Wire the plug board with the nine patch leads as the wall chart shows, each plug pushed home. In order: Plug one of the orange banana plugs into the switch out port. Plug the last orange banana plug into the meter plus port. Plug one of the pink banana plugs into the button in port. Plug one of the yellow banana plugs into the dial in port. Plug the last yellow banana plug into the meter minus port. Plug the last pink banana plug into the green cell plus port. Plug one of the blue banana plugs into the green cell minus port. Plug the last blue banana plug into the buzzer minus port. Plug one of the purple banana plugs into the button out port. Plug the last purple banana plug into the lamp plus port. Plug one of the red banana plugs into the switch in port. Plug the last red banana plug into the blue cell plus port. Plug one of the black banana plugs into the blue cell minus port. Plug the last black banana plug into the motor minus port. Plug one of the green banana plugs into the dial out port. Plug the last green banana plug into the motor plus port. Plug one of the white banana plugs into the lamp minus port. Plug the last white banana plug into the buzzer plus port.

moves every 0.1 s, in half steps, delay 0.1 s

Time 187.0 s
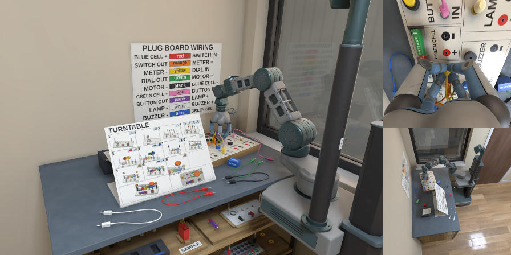C519 R541639603500600500487500401009t500486655i513500656m500514656r486500656e583549551

R502498499i513500502m500514502r488500502
Rt500497501i505500501m500510502r495500501
R500498500t500501500i500500501m500503501r500500501
R500496500m500498500
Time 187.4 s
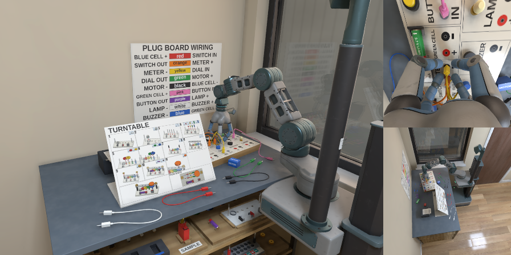C519 R541639603500600500487500401035t500474658i526500657m500528658r474500657e583549550

R500494500i499500500
R500488500m500497500
R500478500
R500456500
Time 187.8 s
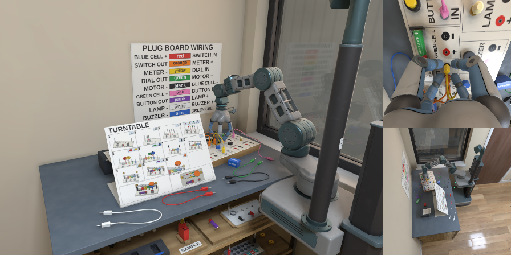C519 R541637603500600500487500401031t500475657i525500657m500525657r475500658e583548550

R500434500
R500408500
R500386500
R500380500
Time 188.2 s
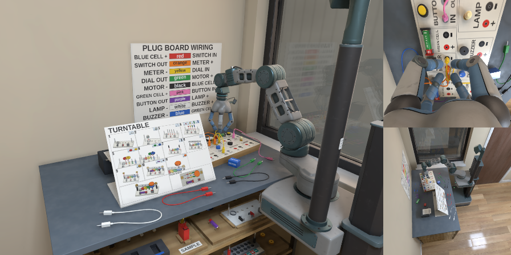C519 R541621603500600500486500401031t500475657i525500657m500525658r475500658e585546547

R500386500
R500414500
R500444500
R500474500
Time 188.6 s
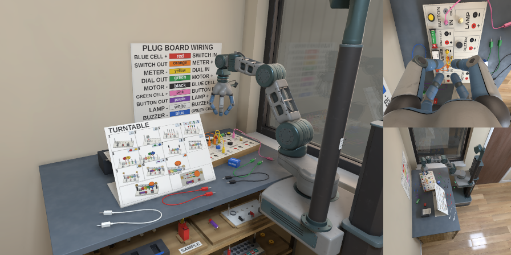C519 R541600603500600500486500401030t500475657i525500657m500525658r475500658e585544546

hold
R500500500
hold
hold
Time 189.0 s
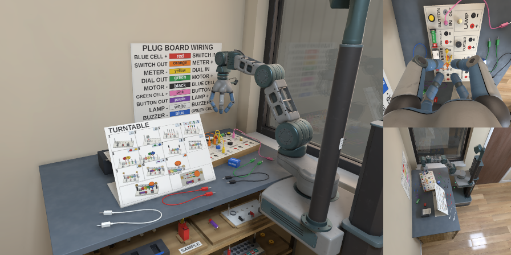C519 R541598603500600500486500401030t500475657i525500657m500525658r475500658e584545546

R519504489494512494500
R544510476487524488500
R571514462481538477500
R590518449478548470500
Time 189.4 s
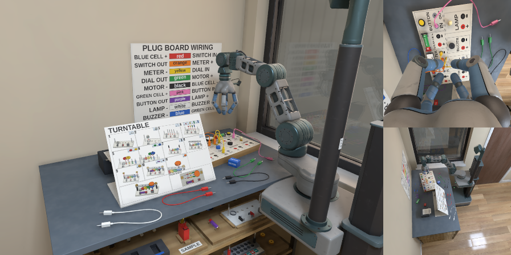C519 R547599600506600494475495403030t500475657i525500657m500525658r475500658e585544546

R600522443481554458500
R607524438482554451500
R607526438488550449500
R607528438494548449500
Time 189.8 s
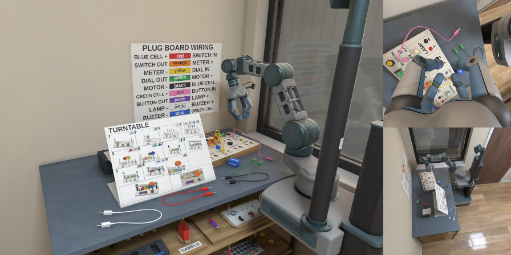C519 R569604587529592475439498421030t500475657i525500657m500525658r475500658e594544548

R604540439499546449500
R597560444501546449500
R577586455503542448500
R560606466505538449500
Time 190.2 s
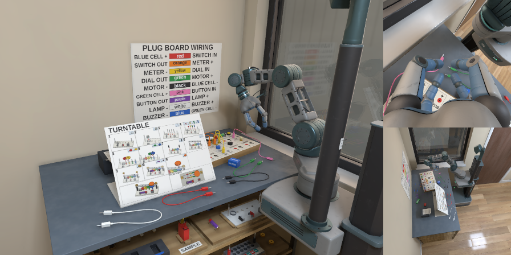C519 R591613575550578463420525445030t500475657i525500657m500525658r475500658e603545550

R544612474508532452500
R533604480511526460500
R519580487508516474500
R508556493504508488500
